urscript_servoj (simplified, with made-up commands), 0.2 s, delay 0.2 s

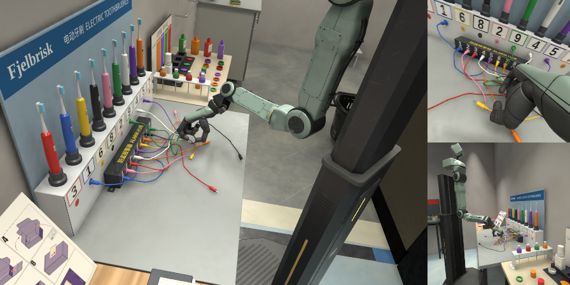R joints 1 -5 92 36 -68 -39, 462 138 57, -19 24 -95, 81 59 -2, 12, tips 22 35 129, 23 78 130, 8 52 89, -13 49 80. Torso joints 824. Base. Camera -314 815 844, 55 -58 -60, -66 -75 11
servoj([0.0138, -0.0925, 1.6016, 0.6332, -1.1902, -0.6810])
rq_move(229)
set_thumb([0.022, 0.035, 0.129])
set_index([0.023, 0.078, 0.130])
set_middle([0.008, 0.052, 0.089])
set_ring([-0.013, 0.049, 0.080])
set_torso([0.824])
set_base([0.000, 0.000, 0.0000])

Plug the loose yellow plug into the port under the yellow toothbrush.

servoj([0.0316, -0.0880, 1.5307, 0.6733, -1.1744, -0.8027])
set_thumb([0.022, 0.034, 0.129])
set_index([0.023, 0.079, 0.130])
set_middle([0.008, 0.053, 0.089])
set_ring([-0.013, 0.049, 0.079])
